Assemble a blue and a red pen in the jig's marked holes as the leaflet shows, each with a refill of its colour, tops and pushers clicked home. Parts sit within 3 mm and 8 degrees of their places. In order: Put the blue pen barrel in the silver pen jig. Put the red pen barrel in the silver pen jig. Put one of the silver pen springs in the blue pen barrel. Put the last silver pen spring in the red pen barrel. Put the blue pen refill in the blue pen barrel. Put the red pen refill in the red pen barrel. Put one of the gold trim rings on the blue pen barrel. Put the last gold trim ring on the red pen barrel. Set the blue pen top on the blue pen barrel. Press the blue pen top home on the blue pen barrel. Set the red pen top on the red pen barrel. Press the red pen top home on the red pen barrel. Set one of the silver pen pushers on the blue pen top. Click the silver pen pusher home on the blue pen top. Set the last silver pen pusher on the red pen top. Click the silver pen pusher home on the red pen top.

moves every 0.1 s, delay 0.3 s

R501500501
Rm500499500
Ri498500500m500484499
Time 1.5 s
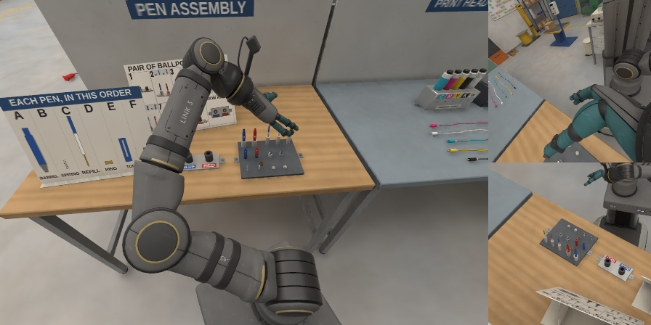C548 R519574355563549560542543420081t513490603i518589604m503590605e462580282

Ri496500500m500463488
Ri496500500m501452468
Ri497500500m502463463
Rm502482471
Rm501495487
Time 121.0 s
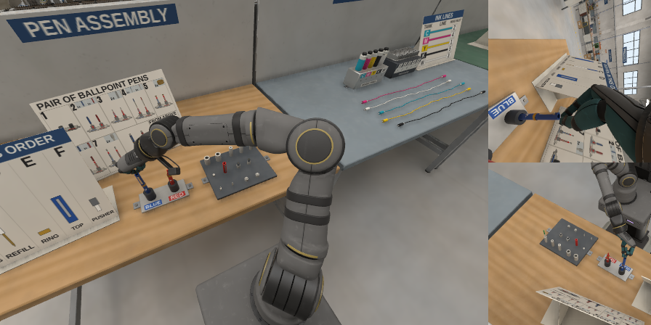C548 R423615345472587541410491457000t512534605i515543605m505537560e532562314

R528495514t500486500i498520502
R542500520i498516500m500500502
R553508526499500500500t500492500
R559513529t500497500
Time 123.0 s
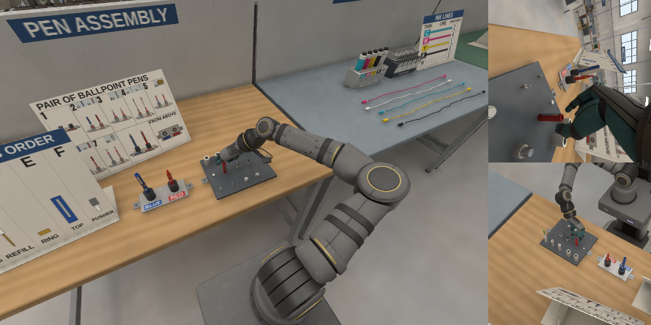C548 R484638373471588538410489457015t512521604i513559606m505537562e572590311

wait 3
Rt501503500i500497500
Rt501505500i500495500
Rt500505500i500495500
Rt500504500i500495500
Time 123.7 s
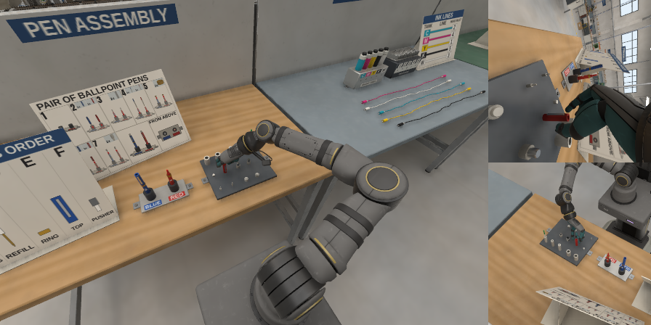C548 R484640373471588538410490457014t512521604i513558606m505537562e572590312

Rt499500500i500499500
Rt500502499i500496499m500500499
R500499500t500502500i500499500m500500501
R500497500t500503499i500497499m499500500
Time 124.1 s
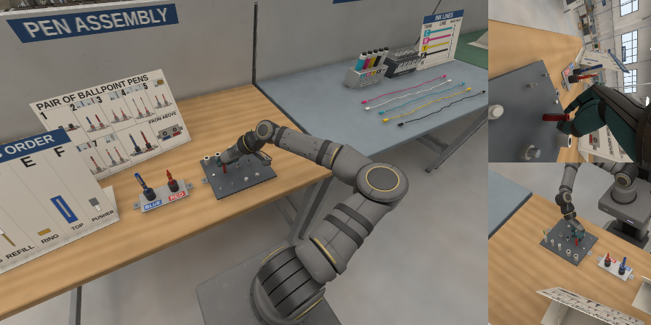C548 R484640373471588538410490457007t513526604i513553606m505537562e572590312

R500494500m500500499
R499490500i500497499m500500497
R496486499
R489482496m500500498
R479478492
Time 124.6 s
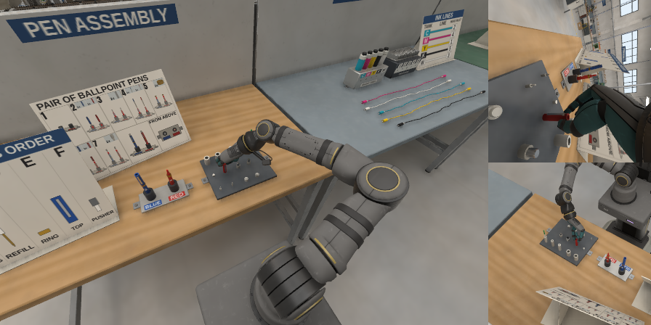C548 R484639373471588538410490457004t513527604i513551605m505537562e571590311

R468474486i500498500m500500499
R458470482
R452468479
R449467478
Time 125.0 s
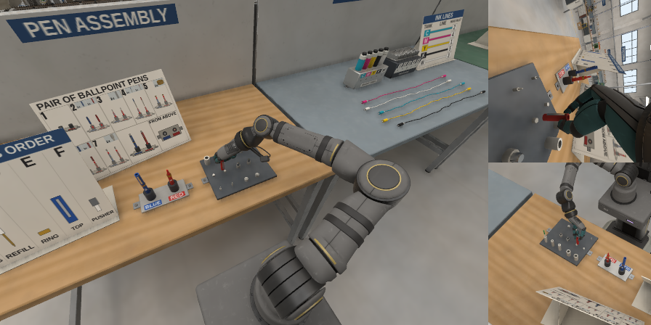C548 R481634372472588538410490457004t513527604i513550605m505537559e570587311

R449468478
R448470477
R449471477
R451474478
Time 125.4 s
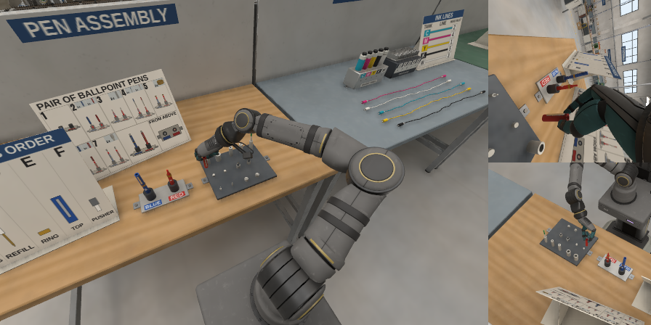C548 R466624366472588538410490457004t513527604i513550605m505537559e563579313

R458480481
R467487486
R480497492
R490503496
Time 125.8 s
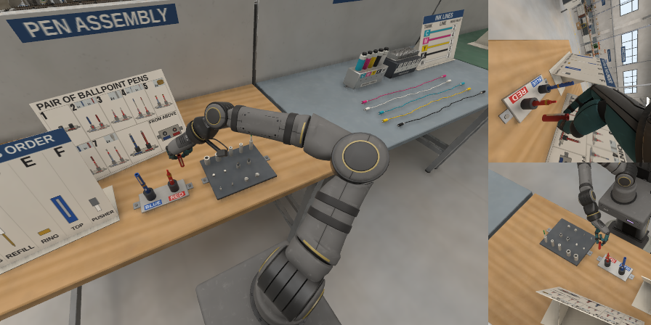C548 R447613358472588538410490457004t513527604i513550605m505537559e550569315

R497505499
hold
hold
hold
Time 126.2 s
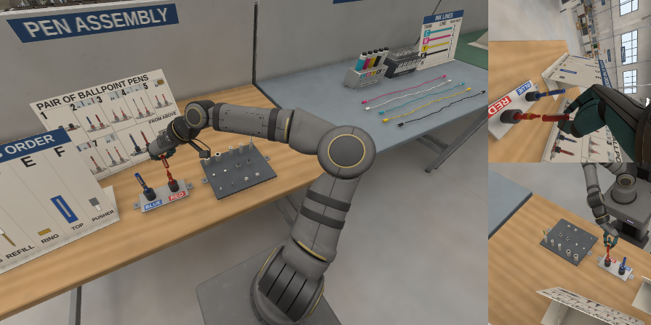C548 R441612355472588538410490457004t513527604i513550605m505537559e546568315

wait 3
R500504500499502501500
R501507500499504502500
R501512500
R500514500
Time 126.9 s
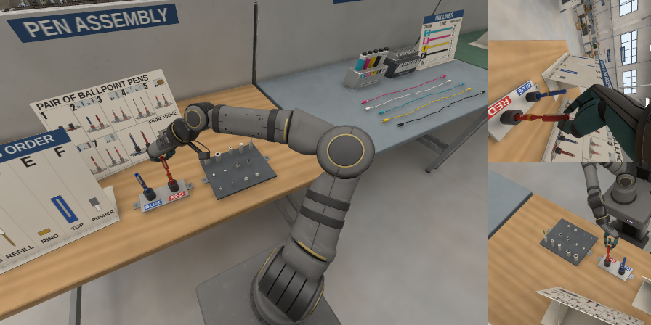C548 R440613355471588538410489457004t513527604i513550605m505537559e546568315

R500511501
R500506500500500501500
hold
hold
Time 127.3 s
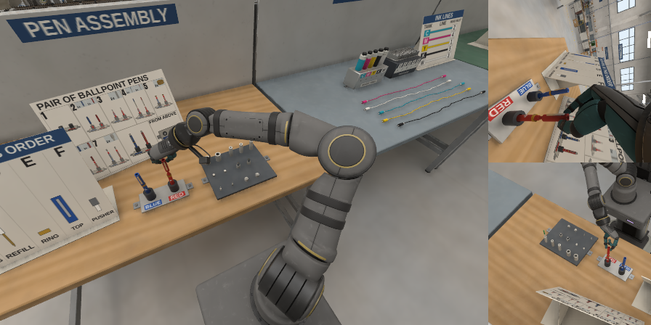C548 R440616355471588539409488460004t513527604i513550605m505537559e547568315

hold
Rt501502500
hold
hold
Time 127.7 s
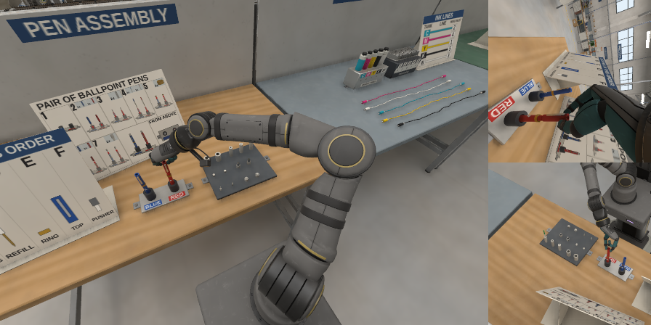C548 R440617354471587539409487460004t513527604i513550605m505537559e547568315

R500502501
R500505501
R500507501
R500508501
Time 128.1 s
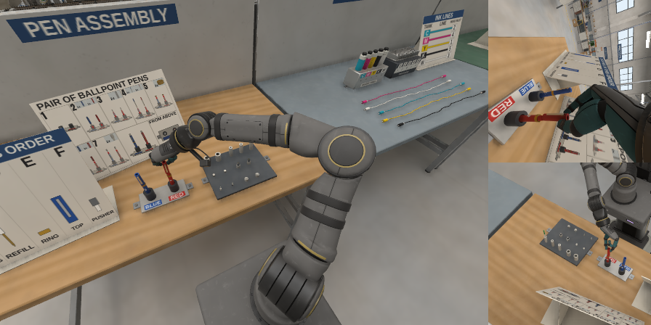C548 R440617354471587539409487460004t513527604i513550605m505537559e547568315

hold
Rt500503499i500497499
hold
R500500500
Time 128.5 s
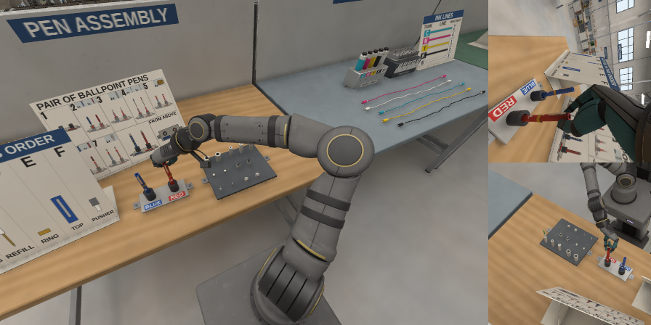C548 R440620355471587539409487460004t513527604i513550605m505537559e547569316

Rt500502500
hold
Rt500501500i500499500
Rt500501500i500501500
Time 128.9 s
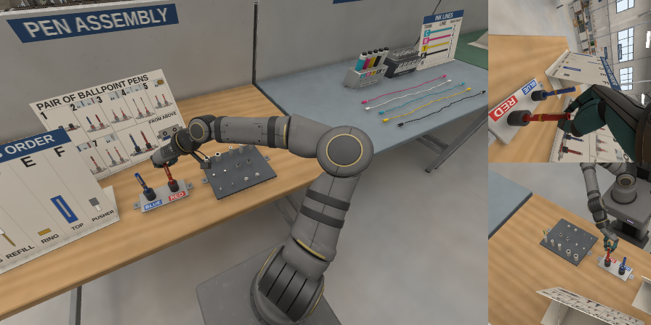C548 R440620355471587539409487460003t513528604i513549605m505537559e547569316

Rt500499500
Rt500498500i500502500
Rt500497500i500502500
Ri499503500
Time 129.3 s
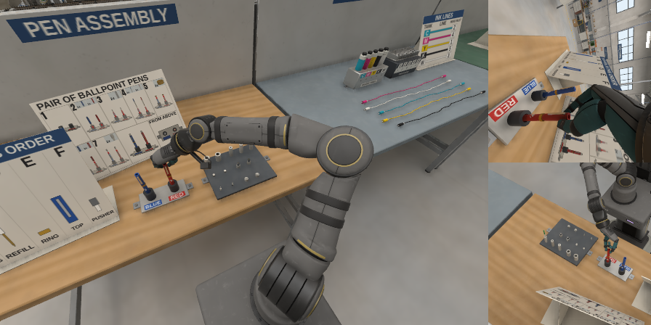C548 R440620355471587539409487460004t513527604i513550605m505537559e547569316

Ri500504500m500500501
Rt500499500m500500502
Rt500499500
Rm500500502
